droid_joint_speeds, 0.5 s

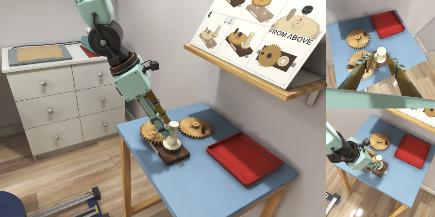R joints 29 48 115 -1 -14 1, 796 -420 132, 46 -25 -85, -48 -88 0, 57. Torso joints 224. Camera 448 -948 594, 46 71 -53, 86 -50 6

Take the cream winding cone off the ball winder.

[0.00, 0.14, -0.13, 0.00, -0.02, 0.00, 0.72, 0.000]
